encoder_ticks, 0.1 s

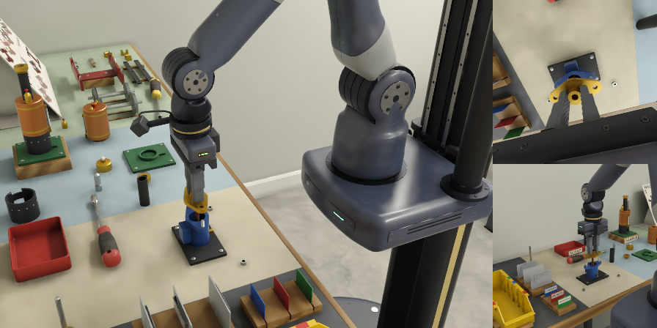R joints 0 28 105 0 48 0, 430 0 980, 0 0 -100, 0 -100 0, 19. Torso joints 563. Base. Camera 667 758 1519, -35 -78 -52, -91 40 0
2048,2365,3240,2047,2589,2048,19,563,0,0,2048

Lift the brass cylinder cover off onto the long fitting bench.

2048,2303,3263,2047,2629,2049,0,563,0,0,2048
